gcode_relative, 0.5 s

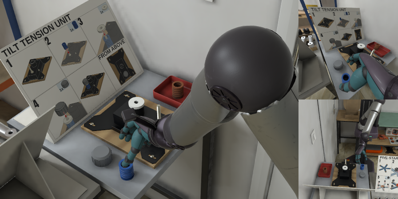R 579 11 99, 40 39 -83, 70 -71 0, 73, tips 15 3 124, 24 90 125, 7 91 126, -10 40 66, -22 39 59. Camera 52 450 819, 54 -55 -64, -74 -67 -6

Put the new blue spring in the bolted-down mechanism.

G91 G1 X-0.6 Y-0.5 Z-11.0 A0.0 B0.0 C0.0 S72.9
